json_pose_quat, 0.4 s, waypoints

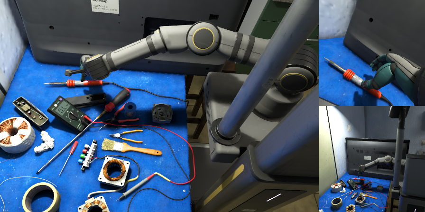R 205 632 67, 3 33 -94, 99 14 8, 43, tips 13 13 105, 17 71 106, 4 66 105. Camera -411 410 813, 55 -7 -83, 2 -99 10
{"arm": {"position": [0.205, 0.632, 0.067], "rotation": [0.099, -0.641, -0.749, -0.139], "gripper": 0.043, "thumb": [0.013, 0.013, 0.105], "index": [0.017, 0.071, 0.106], "middle": [0.004, 0.066, 0.105]}}

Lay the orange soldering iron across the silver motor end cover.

{"arm": {"rotation": [0.099, -0.640, -0.749, -0.139], "gripper": 0.042, "thumb": [0.013, 0.012, 0.105], "index": [0.017, 0.067, 0.106], "middle": [0.004, 0.067, 0.105]}}
